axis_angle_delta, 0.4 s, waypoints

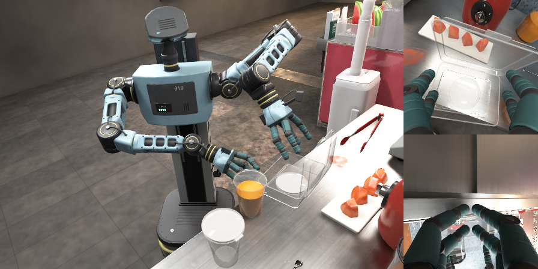R 439 311 893, 32 89 -32, -94 34 0, 2, tips 19 -9 131, 19 9 131, -19 10 131, -19 -9 131. L 494 431 1036, 43 50 -75, 88 -42 23, 105, tips 19 61 131, 19 -61 131, -19 -61 131, -19 60 131. Camera 1189 284 1510, -84 -14 -52, -10 99 -10

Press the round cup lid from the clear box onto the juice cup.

right position: 0.0 0.0 0.0; gripper: 0.2; thumb: 0.0 0.0 -0.1; index: 0.0 0.0 0.0; middle: 0.0 0.0 0.0; ring: 0.0 0.0 0.0
left position: 1.2 -0.3 -4.7; rotation: 0.28 0.52 -0.81 22.6; thumb: 0.0 0.0 0.0; index: 0.0 0.0 0.0; middle: 0.0 0.0 0.0; ring: 0.0 0.0 0.0
